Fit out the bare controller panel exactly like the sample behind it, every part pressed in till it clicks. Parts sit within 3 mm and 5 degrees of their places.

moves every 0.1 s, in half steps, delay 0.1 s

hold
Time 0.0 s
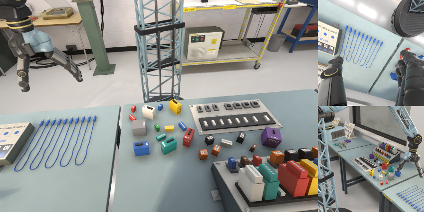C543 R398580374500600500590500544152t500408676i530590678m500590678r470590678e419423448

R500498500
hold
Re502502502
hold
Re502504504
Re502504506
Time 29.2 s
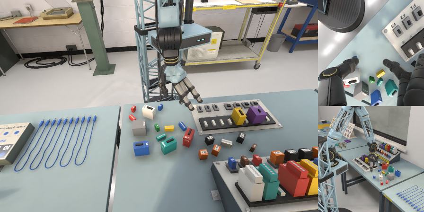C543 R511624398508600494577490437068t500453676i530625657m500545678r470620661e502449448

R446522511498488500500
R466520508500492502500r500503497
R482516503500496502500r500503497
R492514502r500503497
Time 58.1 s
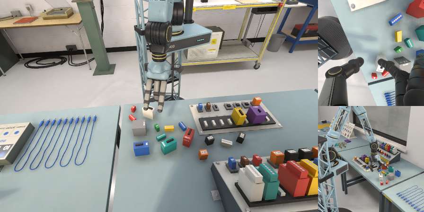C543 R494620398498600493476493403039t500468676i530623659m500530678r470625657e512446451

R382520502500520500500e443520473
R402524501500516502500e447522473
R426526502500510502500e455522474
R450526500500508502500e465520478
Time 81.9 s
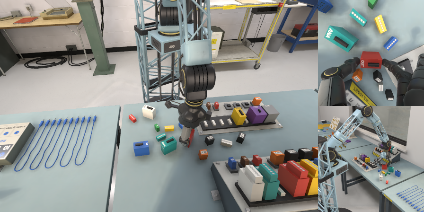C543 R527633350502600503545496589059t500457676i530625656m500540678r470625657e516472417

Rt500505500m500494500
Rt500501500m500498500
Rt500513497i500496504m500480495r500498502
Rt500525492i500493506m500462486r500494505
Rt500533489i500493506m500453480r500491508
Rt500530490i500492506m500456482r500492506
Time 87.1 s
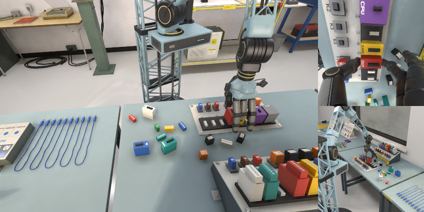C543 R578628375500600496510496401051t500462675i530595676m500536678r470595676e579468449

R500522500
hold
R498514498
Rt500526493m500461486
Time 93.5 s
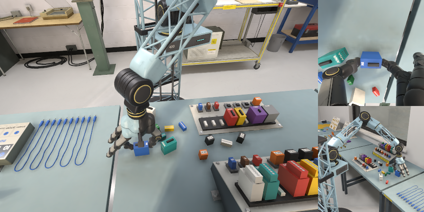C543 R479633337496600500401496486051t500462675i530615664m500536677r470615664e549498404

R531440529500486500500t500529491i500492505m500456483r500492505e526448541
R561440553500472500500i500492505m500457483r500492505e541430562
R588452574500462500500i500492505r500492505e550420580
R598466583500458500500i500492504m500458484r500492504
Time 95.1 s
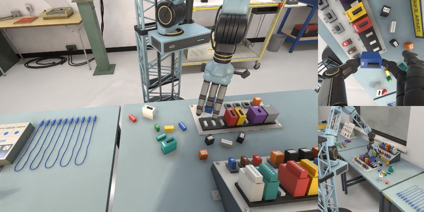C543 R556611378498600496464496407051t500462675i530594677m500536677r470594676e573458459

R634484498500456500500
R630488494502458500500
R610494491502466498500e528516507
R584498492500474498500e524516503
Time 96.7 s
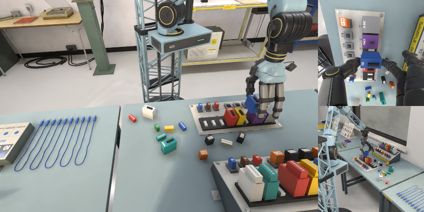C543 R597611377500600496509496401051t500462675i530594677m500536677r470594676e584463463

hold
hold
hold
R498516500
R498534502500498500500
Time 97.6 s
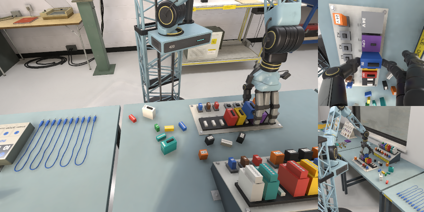C543 R597621377500600496510496401051t500462675i530594677m500536677r470594676e587468459

R498522500
R500514500
R500510500
R500510500
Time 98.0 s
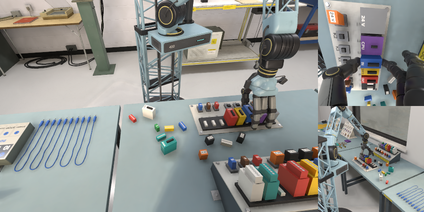C543 R597626377500600496510496401051t500462675i530594677m500536677r470594676e588470456

R498514500
R498516500
R500520500
R500522500
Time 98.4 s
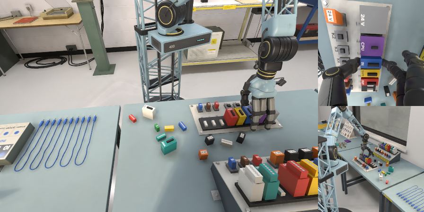C543 R597628377500600496510496401051t500462675i530594677m500536677r470594676e588471455

hold
R500514500
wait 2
R500510500t500515497m500478495
R500506500t500501500m500499500
Rt500499500m500500501
R500504500m500501500
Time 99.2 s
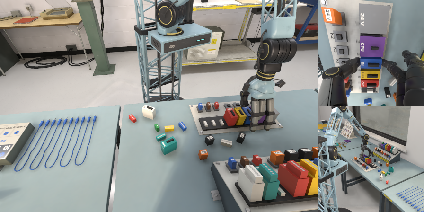C543 R597629377500600496510496401053t500461675i530594677m500537677r470594676e589472454

R500498500t500499500
R500490500i500502499m500500499r500502499e506498510
R500472500t500496500i500506497m500504500r500506498e501488518
R494454498500496500500t500492500i500516491m500509500r500517491
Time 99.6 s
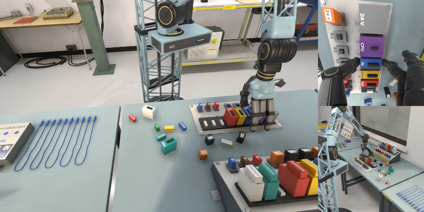C543 R597629377500600496510496401056t500459675i530595676m500538678r470594676e589472454

R465438486500478500500i500517490r500520489
R433438475500458500500t500496500i500516490m500504500r500519488
R408456464500444500500i500513491r500513490
R400478459500440500500i500511492r500508493
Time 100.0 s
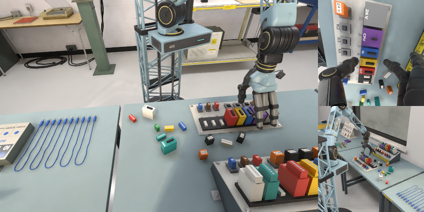C543 R591618374501600496524496403071t500452675i530613666m500546678r470616664e581465456

R398496459502438500500i500508494r500504496e425488446
R398504459502438500500r500503497e427494445
R400506461500440500500
R400506459500440500500r500503497
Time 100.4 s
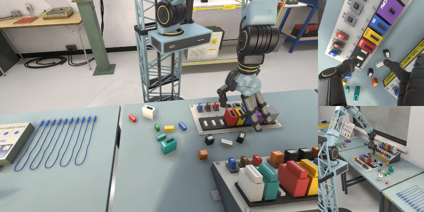C543 R571616366503600497563496422071t500452675i530624658m500546678r470619662e565461446

R400504459500440500500i500502498r500506494
R398506459500438500500r500507494
R396506459500438500500
R394506459500436500500r500504497
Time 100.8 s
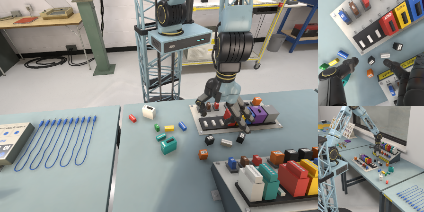C543 R551617358504600498590496456071t500452675i530623659m500546678r470619662e549461436

R394506457500436500500i500503497r500503497e422514460
R390506457500434500500e422518460
R388506453500430500500e416520460
R390508457500434500500e416522464
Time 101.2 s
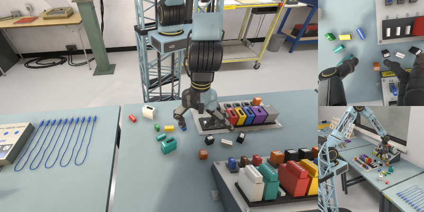C543 R529618349504600500600496500071t500452675i530623659m500546678r470624658e532464427

R406512462500444500500e428524469
R431512473500458500500e447520477
R455512480498470500500
R471512487498482500500
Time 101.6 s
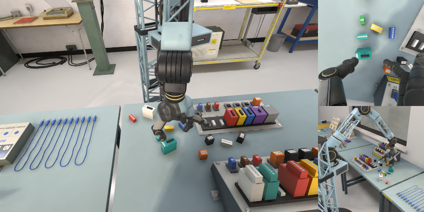C543 R510621342504600502592496540071t500452675i530622659m500546678r470625657e518469420

R486516495500492500500
R494514498
R498510500
R498506500498500500500
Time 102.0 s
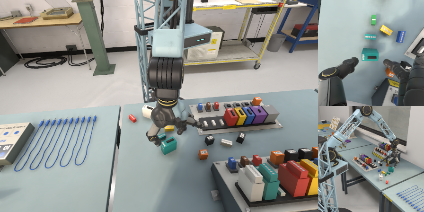C543 R506623340504600503588495547071t500452675i530622659m500546678r470625657e514471418

hold
hold
hold
R502512502t500501500i500502498m500499500
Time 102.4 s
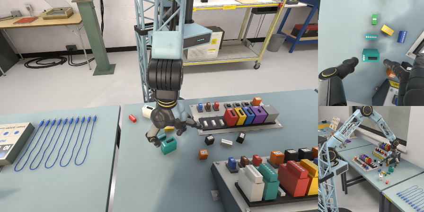C543 R506624340504600502588496547071t500452675i530622659m500546678r470625657e514471418

R500528500500498500500t500502500m500497500
R500540500t500509499i500499500m500486498r500496504
R498540500t500502500i500503497m500498500r500500501
R500528500i500505496m500502501
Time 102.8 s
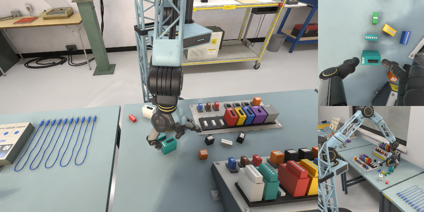C543 R506630340504600502588496548059t500456675i530619662m500539677r470623658e513474415

R500516500i500505496
Ri500504496r500501499
hold
Ri500502498
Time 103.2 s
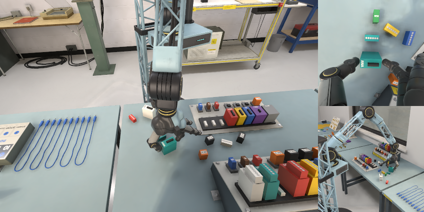C543 R506633340504600502588496548064t500455675i530622659m500543678r470623658e513476413

Ri500503497r500502498
hold
Rt500503500m500496500r500502498
Rt500505500m500495500
Rm500495500
Rt500505500m500495500
Rt500504500m500495500
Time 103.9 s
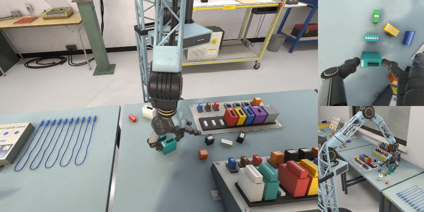C543 R506633340504600502588496548057t500458676i530621660m500539678r470622659e513476413

Rt500506499i500503497m500490498r500502498
Rt500518496i500500499m500471491r500499501
Rt500530490i500497503m500455481r500495504
R500488502t500533489i500494504m500453479r500492506
R502468502500502500500t500533489i500494504m500453480r500491507
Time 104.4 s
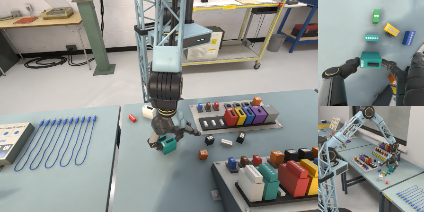C543 R506633340504600502588496548051t500461675i530617664m500535677r470618663e513476413

R514454507500514500500t500532490i500493505m500454481r500492506
R533458520500536500500t500531491i500492505m500455482r500492505
R554470531500556500500t500530491i500492505m500456483r500496503e560468533
R562480539500566500500t500529491i500493504m500457483r500496502e570472533
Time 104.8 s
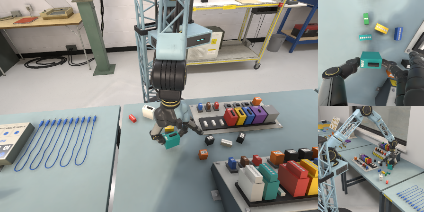C543 R510625342504600501594496533051t500462675i530607670m500536678r470608670e516471418

R566486541500568500500i500493504m500458484r500496502
R564490541502568500500t500528492r500498501
R566492541502568500500i500496502m500459484r500496502
R568494541502570502500t500527492r500496502
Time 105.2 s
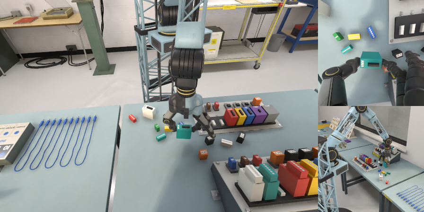C543 R523623350505600499599495486051t500462675i530600674m500536678r470605672e529466424

R568494541500570502500i500498501m500459485
R566494541500568500500i500498501r500496502
R566494541500568500500r500496502e574490541
R566494541500568500500e578494542
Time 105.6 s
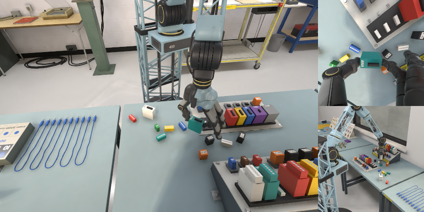C543 R536622359503600497581496441051t500461675i530598675m500536678r470599675e543463431

R570496541502570500500
R566496541502570500500
R562498539500566500500
R558502537500560500500
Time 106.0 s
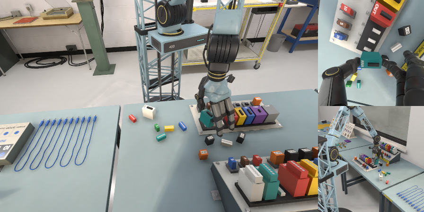C543 R550621367502600497543496410051t500461675i530597676m500536678r470597676e558462440

R547504530500548500500
R533506518500534500500
R521508511500520500500
R508510508500510500500
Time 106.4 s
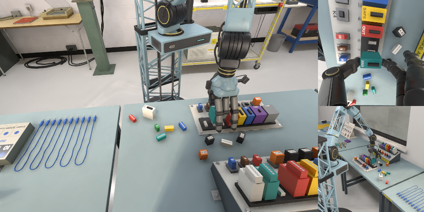C543 R559622372501600496513496401051t500461675i530597676m500536678r470597676e568462446

R502512504500504500500
R500510500
R502506500
R500504498500500500500
